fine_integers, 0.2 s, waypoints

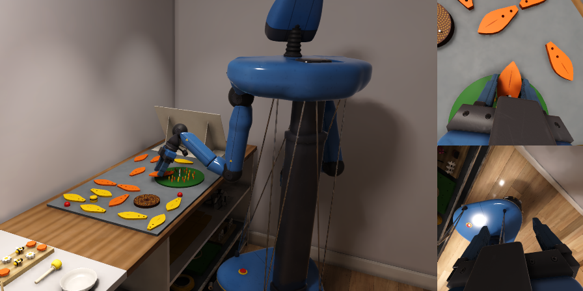R 240 -215 655, 0 0 -100, 0 -100 0, 94. L 303 527 809, 2 47 -88, 100 -4 0, 51. Base. Camera -1365 993 1527, 86 -40 -32, -41 -91 4
23998,-21517,65517,31410,17,14,9400,30267,52719,80863,-19839,-19153,-4977,5103,0,0,0

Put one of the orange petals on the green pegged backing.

24011,-21515,65493,31412,17,17,9400,30289,52623,80238,-19838,-19151,-4984,4103,5,-8,-2
